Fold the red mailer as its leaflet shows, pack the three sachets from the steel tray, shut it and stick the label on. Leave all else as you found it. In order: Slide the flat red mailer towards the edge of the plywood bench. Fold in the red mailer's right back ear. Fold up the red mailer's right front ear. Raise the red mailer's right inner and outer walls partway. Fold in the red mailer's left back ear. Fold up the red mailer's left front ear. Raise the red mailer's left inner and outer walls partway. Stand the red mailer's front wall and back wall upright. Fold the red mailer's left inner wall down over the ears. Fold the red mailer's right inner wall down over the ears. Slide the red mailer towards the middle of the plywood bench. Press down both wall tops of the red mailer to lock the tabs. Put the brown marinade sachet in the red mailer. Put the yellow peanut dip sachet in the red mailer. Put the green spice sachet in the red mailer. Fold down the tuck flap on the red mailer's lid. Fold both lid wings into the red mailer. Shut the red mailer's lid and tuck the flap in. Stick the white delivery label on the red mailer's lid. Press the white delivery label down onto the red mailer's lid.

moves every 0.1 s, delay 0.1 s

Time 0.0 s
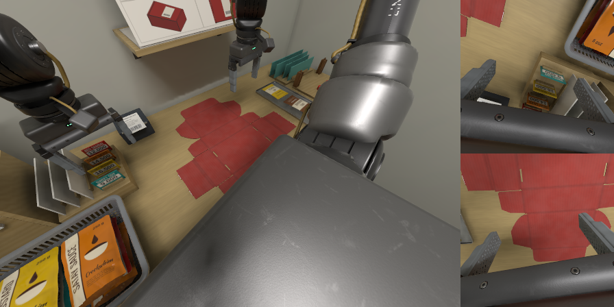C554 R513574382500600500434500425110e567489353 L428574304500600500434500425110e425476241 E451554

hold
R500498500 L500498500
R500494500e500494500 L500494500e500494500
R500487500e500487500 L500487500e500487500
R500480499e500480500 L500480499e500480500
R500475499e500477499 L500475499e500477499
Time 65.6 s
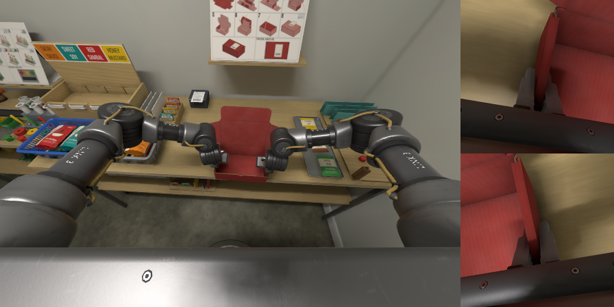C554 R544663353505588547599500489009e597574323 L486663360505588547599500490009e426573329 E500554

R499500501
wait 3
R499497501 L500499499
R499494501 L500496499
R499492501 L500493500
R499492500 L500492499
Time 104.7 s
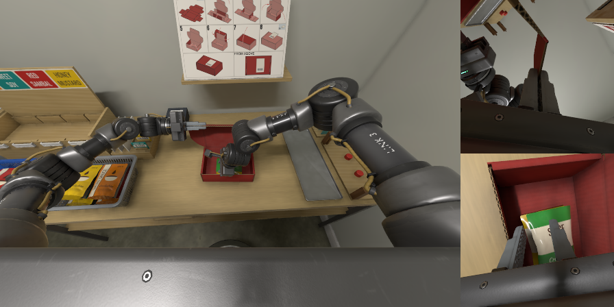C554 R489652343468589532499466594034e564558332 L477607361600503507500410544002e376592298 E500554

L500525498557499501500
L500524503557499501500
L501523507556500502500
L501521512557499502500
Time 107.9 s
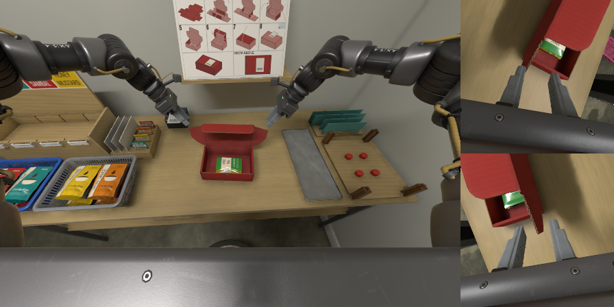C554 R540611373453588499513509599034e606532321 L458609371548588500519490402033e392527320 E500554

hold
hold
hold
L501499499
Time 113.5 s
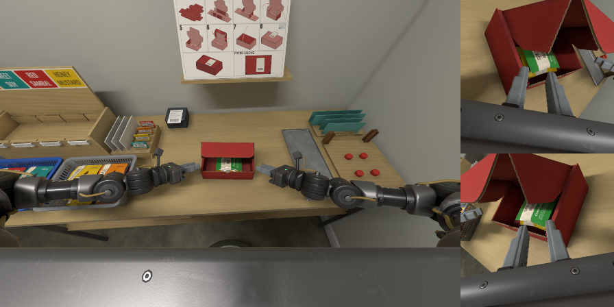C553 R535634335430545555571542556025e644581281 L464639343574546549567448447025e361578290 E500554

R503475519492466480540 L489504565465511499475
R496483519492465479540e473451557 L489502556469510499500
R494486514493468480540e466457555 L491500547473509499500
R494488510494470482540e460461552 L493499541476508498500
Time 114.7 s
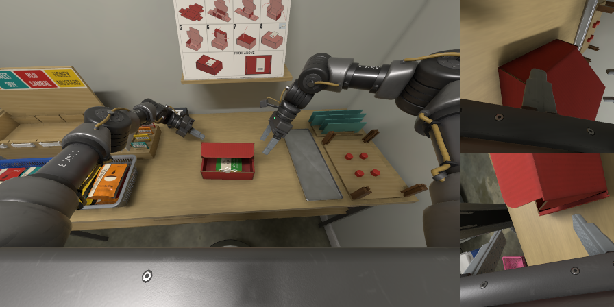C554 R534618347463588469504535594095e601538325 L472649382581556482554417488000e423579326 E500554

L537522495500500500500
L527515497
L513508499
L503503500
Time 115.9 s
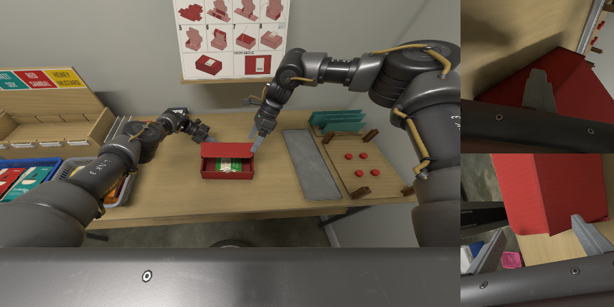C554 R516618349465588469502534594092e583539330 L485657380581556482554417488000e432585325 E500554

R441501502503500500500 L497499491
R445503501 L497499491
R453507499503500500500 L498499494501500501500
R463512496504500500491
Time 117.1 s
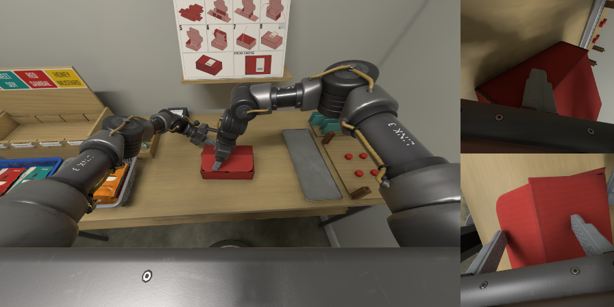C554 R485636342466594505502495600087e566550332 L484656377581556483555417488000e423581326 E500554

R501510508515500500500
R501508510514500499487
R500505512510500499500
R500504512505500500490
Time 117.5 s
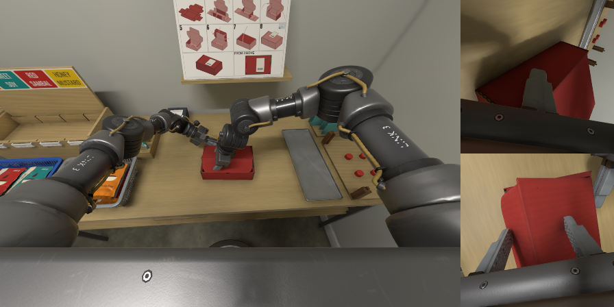C554 R485639345466591524502475597066e565552332 L484656377581556483555417488000e423581326 E500554

R500502513499500500490
R501501511494500500500
R501500509494500500500
hold
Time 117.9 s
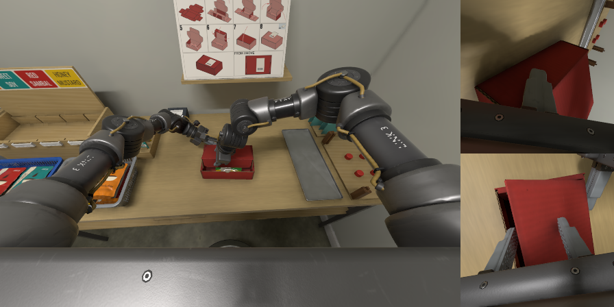C554 R485640348466592522502477597056e566552332 L484656377581556483555417488000e423581326 E500554

hold
hold
R500500501
R500504500503500500500
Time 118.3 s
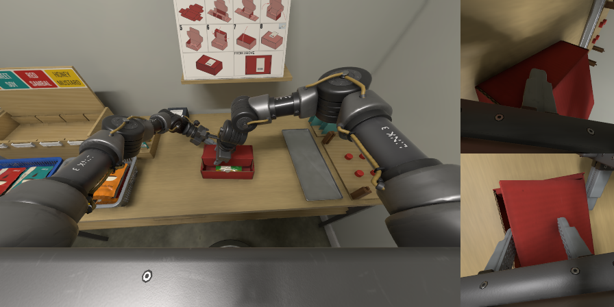C554 R485640349466592521502478598056e566552332 L484656377581556483555417488000e423581326 E500554

R500508498506500500500
R501511497508500500500
R501511496508500500500
R500508497505500499500
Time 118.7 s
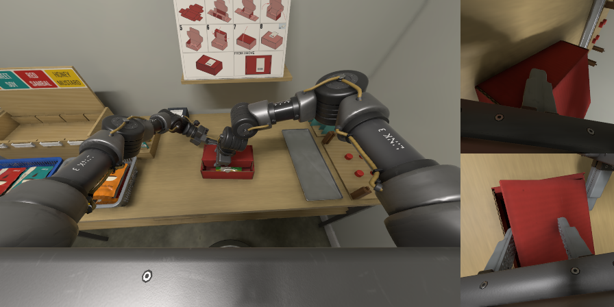C554 R485643348466589530502469595057e565555332 L484656377581556483555417488000e423581326 E500554

R500505498502500499500
R500502499
hold
R500501500
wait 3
R500502496496500500514
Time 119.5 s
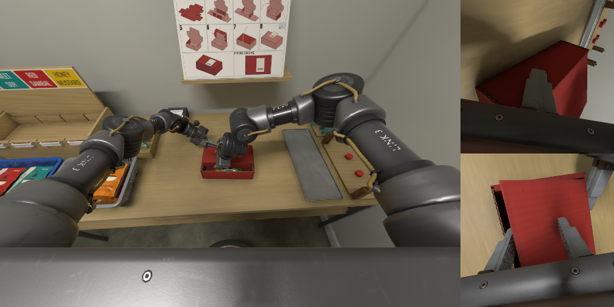C554 R485644348466588532502466594057e565556332 L484656377581556483555417488000e423581326 E500554

R500502493492500500537
R500501487484500500500
R500500487480500500527
R500504490485500500500
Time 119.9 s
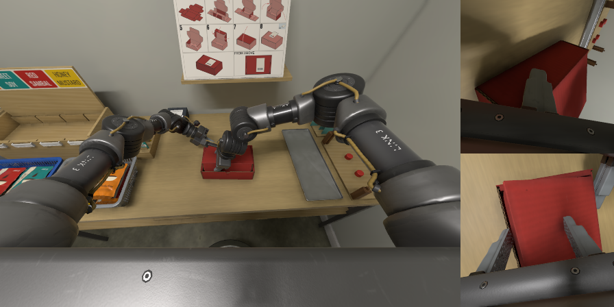C554 R485644344466592520502479598086e565556332 L484656377581556483555417488000e423581326 E500554

R500509495493500500497 L498499501
R500512497 L491490503
R500512498 L482478507499498500500
R500513499 L468466514499491500500
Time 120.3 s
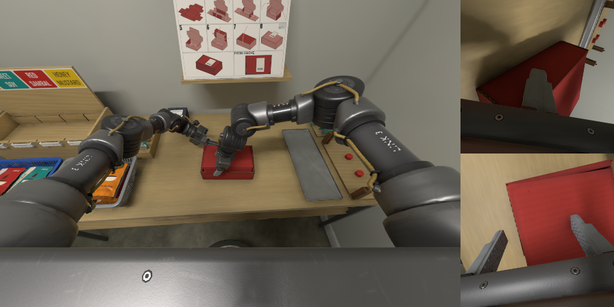C554 R485647342466593512502488599090e565558332 L481654378581556483555417488000e419578326 E500554

R500513500 L458461519499481500500
R500511500 L455468523499469501500
R500508500 L456479525498460501540
L457485526497454502540
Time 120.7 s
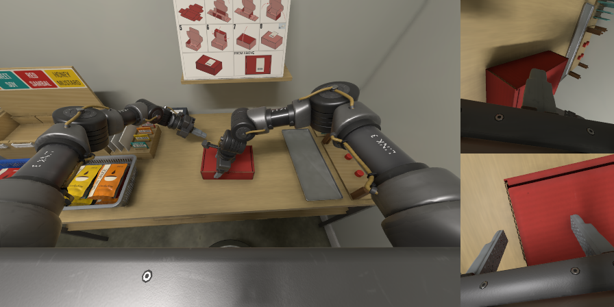C554 R485651342466593512502488599090e565561331 L466641386582557507557418507000e392571319 E500554

R500501500 L458487526497453502540
R500492500 L457487526498452502540e462502472
R502482501 L456488525498452501540
R512472506 L454488523498452501531
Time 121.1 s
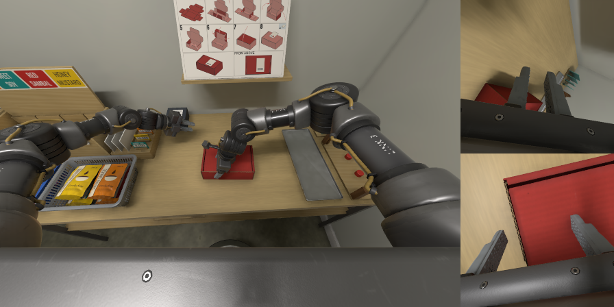C554 R485649342466593512502488599090e566559331 L449636396560560552542420543036e376573307 E500554

R524472511499500501500 L454490521498453502500
R535479516498500502500 L454497525498453503500
R540489519497499502460e538488497 L457505530498455503500
R542496520496499502460 L472516530498470502500
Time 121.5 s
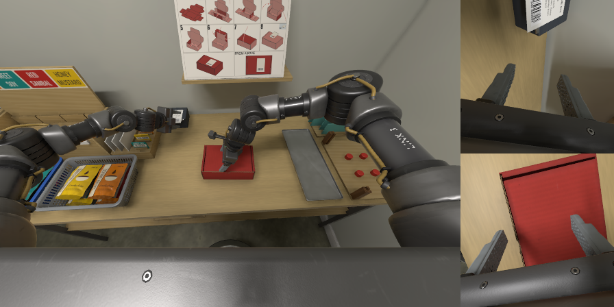C554 R496640347465593510502490599090e579552332 L431633406516563576508422562060e378574309 E500554

R542498521497500502460 L487522525499485501500e526508517
R542498520497500502460 L496519515
R541497519497500502460
R541497518496500502460
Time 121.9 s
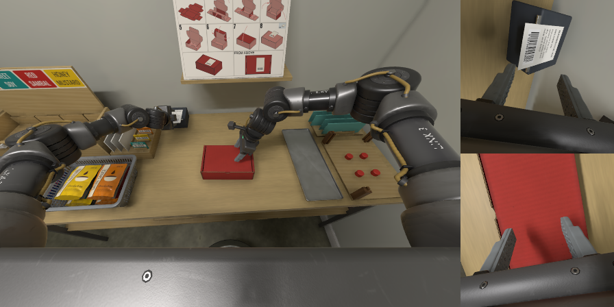C554 R512638354462592506502495600050e593551328 L425639413500564577496423564060e384576312 E500554

R540498518496500502460
R533498516497500502472
R525499512
R513499506499500501500
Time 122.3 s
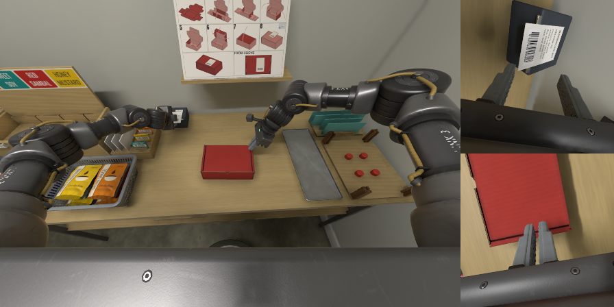C554 R526637361460591501502499600000e601550325 L425639413500564577496423564060e384576313 E500554

hold
hold
hold
hold
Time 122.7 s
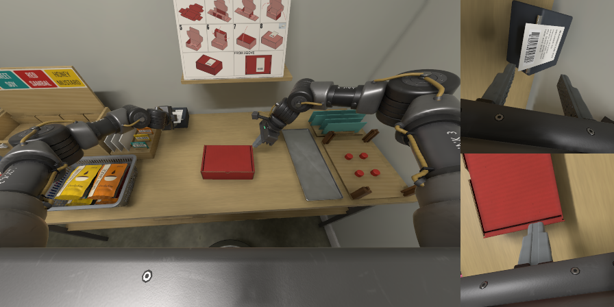C554 R529637362459591501502500600000e602550325 L425639414500564577496423564060e385577313 E500554

L499504506
R500500500 L498509512
L498514516500500501500
L500515518
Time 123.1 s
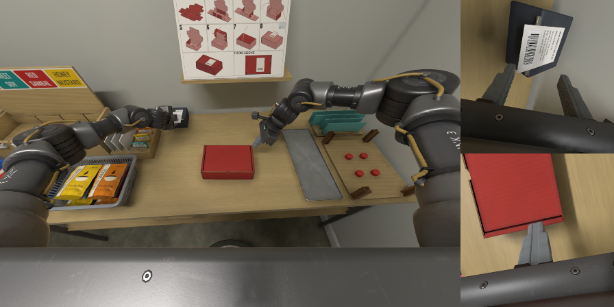C554 R529637362459591501502500600000e602550325 L424642417500564577496423564060e388578315 E500554

L500513515
L500509511
L500505506500500500500
hold
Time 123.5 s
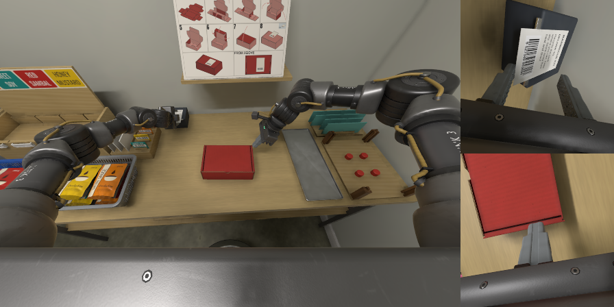C554 R529637362459591501502500600000e601550325 L424646422499564577497423564060e394580317 E500554

hold
L500499500500500500460
L500499500500500500460
L500500500500500500460
hold
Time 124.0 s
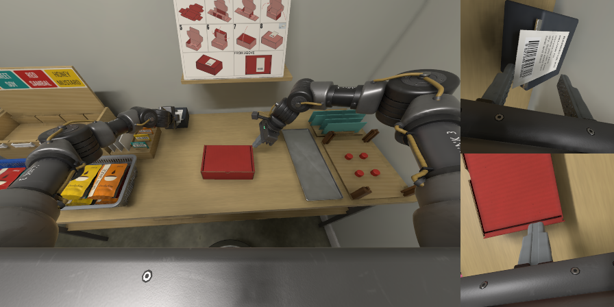C554 R529637362459591501502500600000e602550325 L424647422499565576497424565053e394580317 E500554

L500498504501500500460
L500502504500501500470
hold
hold
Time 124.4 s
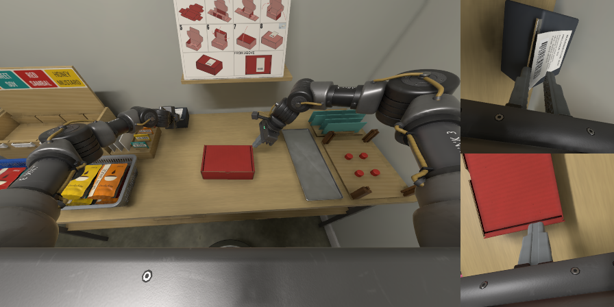C554 R529638362459591501502500600000e602550324 L425647422500565576497424565020e394580317 E500554

L500498498
hold
hold
hold
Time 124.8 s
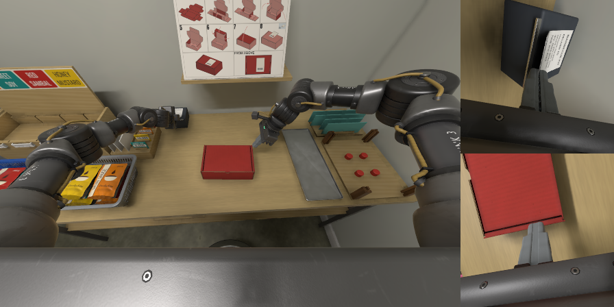C554 R529637362459591501502500600000e602550325 L424646423500564577497423564000e394580317 E500554

hold
hold
L500497498
L500492498
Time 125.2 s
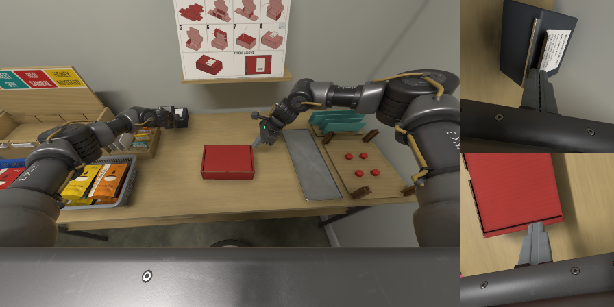C554 R529637362459591501502500600000e602550325 L424646423500564577497423564000e394580317 E500554

L500483496
L500474493
L501466488
L504461483
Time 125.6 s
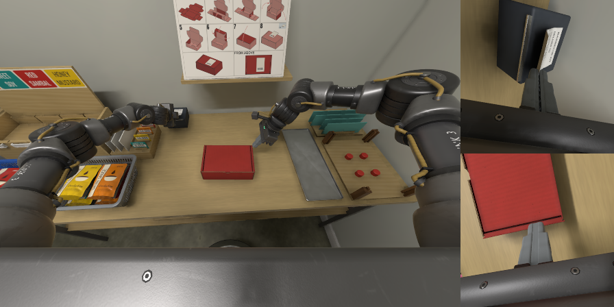C554 R529637362459591501502500600000e602550325 L424639421500564577497423564000e389575316 E500554

L514464475501500500500
L528471468502500500500e487488495
L544483463504501500500
L553493462505501500500
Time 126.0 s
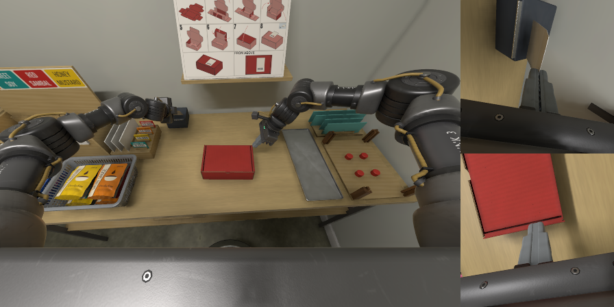C554 R529637362459591501502500600000e602550325 L432626410500563578497422563000e384571314 E500554

L558500461505501500500
L558500462505501500500
L557500461505502500500
L558500460505502500500e531521509
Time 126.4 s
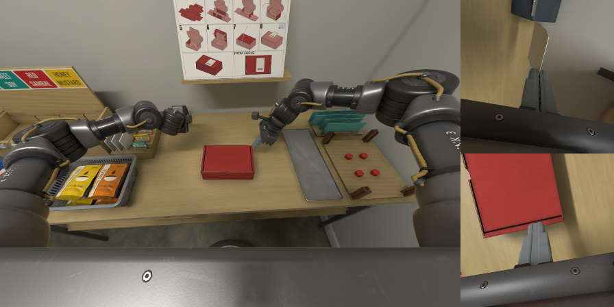C554 R529638362459591501502500600000e602550325 L454625395501557582498418557000e390578316 E500554

L558500460505502500500e538526507
L558499461505501500500e544535504
L559499461505501500500e548542499
L558499461505501500500e550539496
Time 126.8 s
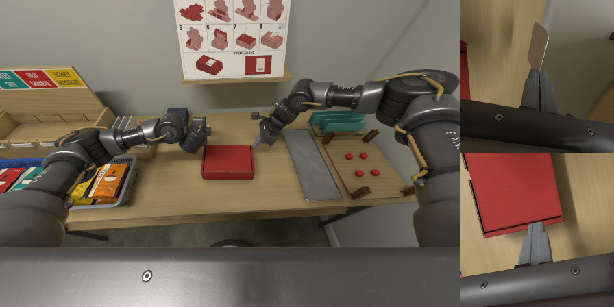C554 R529638362459591501502500600000e602550325 L477625379503551586499414551000e407591317 E500554

L557500460505501501500e550532496
L556500460506501500500e552522498
L551504460505501500500e549516498
L542508462504501500500e542512496
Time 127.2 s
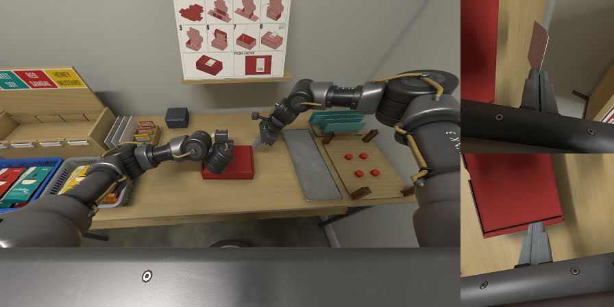C554 R529638362459591501502500600000e602550325 L499625363504545589500411545000e427602316 E500554

L524513470e526509496
L509515478e512507496
L500510489e502503498
Le500501500
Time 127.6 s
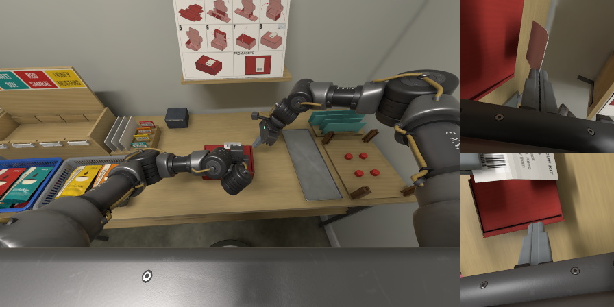C554 R529638362459591501502500600000e601550325 L508630352504542590501409542000e433605314 E500554

hold
hold
L500500500
L499504498
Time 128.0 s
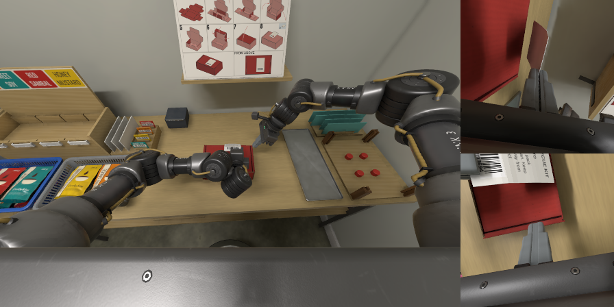C554 R529638362459591501502500600000e601550325 L508630351505543590501410543000e433604314 E500554

L499509495
L499517490501500500500
L499523485
R496500500 L499526484
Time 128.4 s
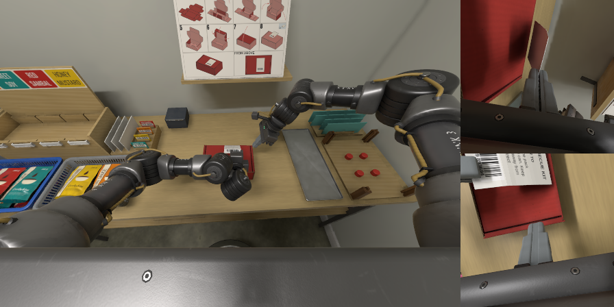C554 R529638362459591501502500600000e602550325 L508635349505542591501409542000e435604315 E500554

R487501501 L499525487
R475502501 L499521492
R464503502500499499500 L499516495
R457504503 L499510498
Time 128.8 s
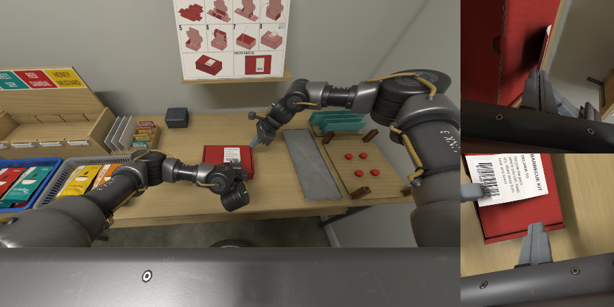C554 R522638363459591501502500600000e594551328 L507644344505542591501409542000e437604315 E500554

R454504503
R458506502
R464511502
R476517501
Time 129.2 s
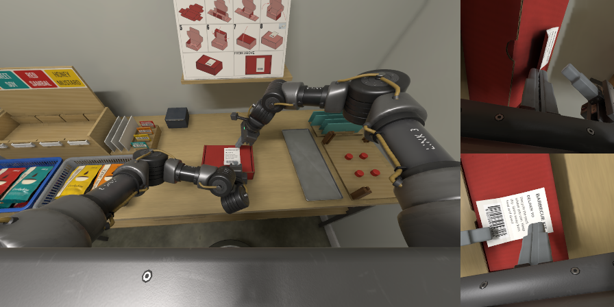C554 R505640364460592500501500600000e579554331 L507646344505542591501409542000e437604315 E500554

R488521500
R497518500
R500514500
R501508500 L500500500500499500512
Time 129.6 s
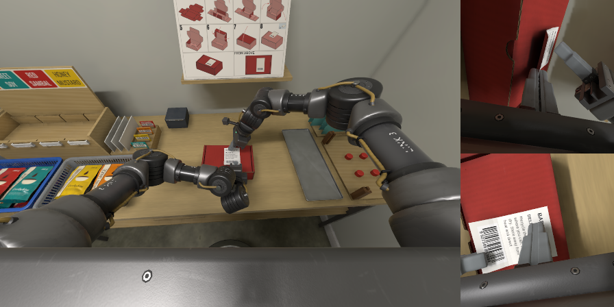C554 R501648364460592500501500600000e575559331 L507646344505542591501409542000e437604314 E500554

hold
R500502500
hold
hold
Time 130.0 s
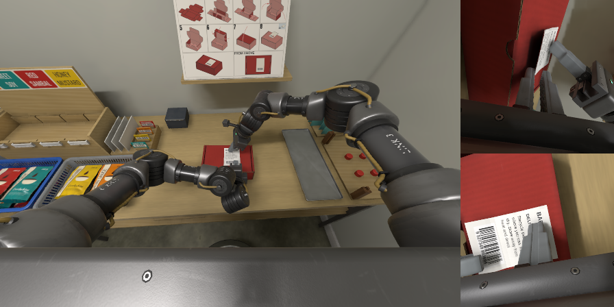C554 R501649364460592500501500600000e575560331 L507646344504542591500409542012e437604315 E500554

hold
L500500500
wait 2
L499496495
L497490490
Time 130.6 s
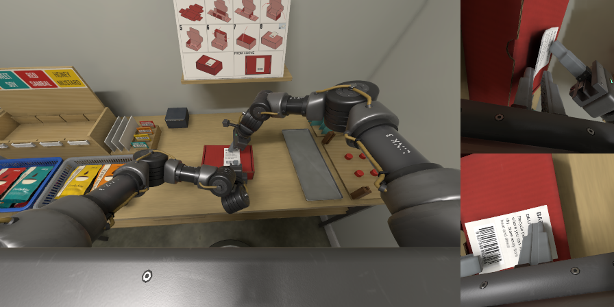C554 R501649364460592500501500600000e575560331 L507646344504542591500409542012e437605314 E500554

L488483484
R500501500 L477476483
R500495499 L464474490e460511487
R499490495 L456474501500501500500
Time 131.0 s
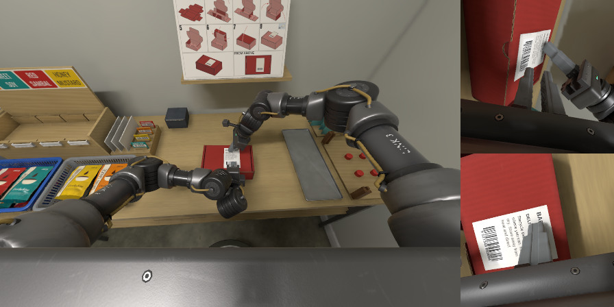C554 R501649364460591500501500600000e575559331 L501638338504542591500409542012e427610309 E500554

R499492483 L453474510498502500500
R499499472 L455473514497503501538
R500506476 L459471518495504501500
R501510488 L464470520493505501500
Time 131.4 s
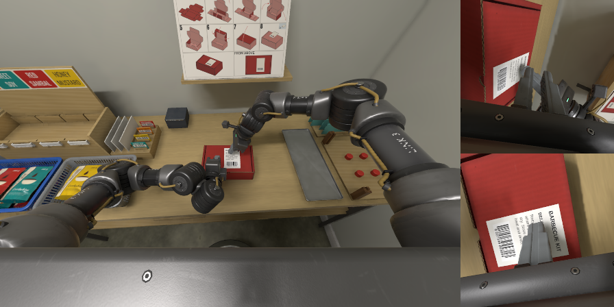C554 R500647357460592501501500600000e580559330 L484628342507546589502411545025e405608305 E500554

R501509497 L470473519494505500500
L475478516495505500500
L480480514496504500500
L481481513496504500500e498524470
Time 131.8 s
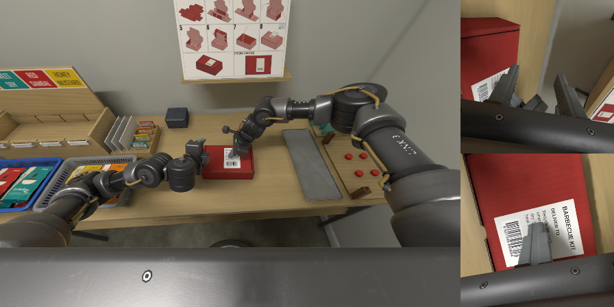C554 R501649355460592501501500600000e580560330 L472618349512553584506415553050e392613292 E500554

L482482513497503500500e510525475
R499498499 L485487510498503500500e514519484
R499492497 L492494506e510510493
R499490489 L497499503e502501499
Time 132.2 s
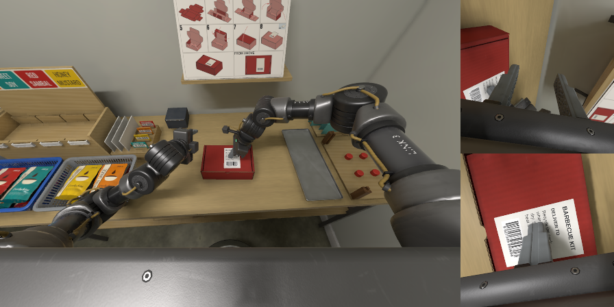C554 R500649355460592501501500600000e580560330 L465612353516557581509418556050e396621284 E500554

R500495475 Le499498501
R501503472
R501509482e503506499
R500510493e501504499
